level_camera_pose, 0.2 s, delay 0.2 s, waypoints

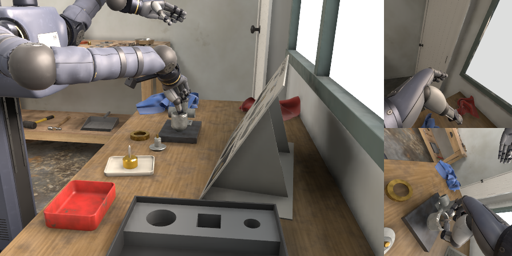R -32 309 1033, 37 92 15, -17 -9 98, 8, tips 18 30 107, 18 64 107, 6 43 75, -10 40 66, -21 39 60. L -57 50 1359, 83 50 -26, -41 23 -88, 96, tips 15 12 123, 21 -106 124, 4 -106 125, -13 -107 122, -28 -104 102. Base. Camera 396, 0 33 94, 100 -1 0
R492577508537592515483491598008t500500500i500500500m500500500r500500500l500500500 L486513590583550474459523412096t500500500i500500500m500500500r500500500l500500500 B500500500

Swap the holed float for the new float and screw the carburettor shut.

R493579508538591514484491598009 B500500501
